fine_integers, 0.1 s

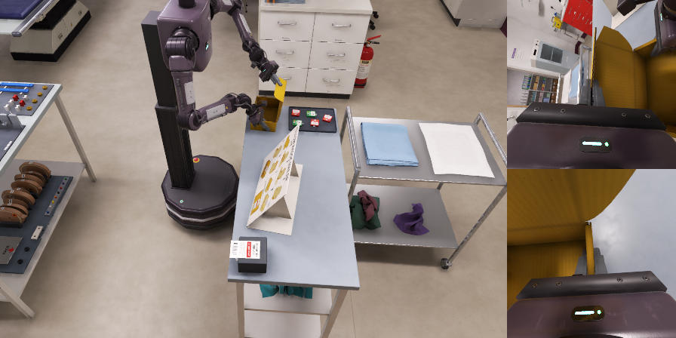R 441 -62 842, 63 0 -78, -1 -100 0, 9. L 478 71 1030, 67 -64 -38, -49 0 -87, 2. Base. Camera 577 -1607 2181, -9 68 -73, 99 15 1
44131,-6164,84244,29631,-110,10415,905,47800,7141,102965,-13073,20270,-15805,222,0,0,0

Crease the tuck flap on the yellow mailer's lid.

44114,-6261,83782,29540,-18,10599,0,47865,7149,102892,-13010,20357,-15848,4223,5,2,1
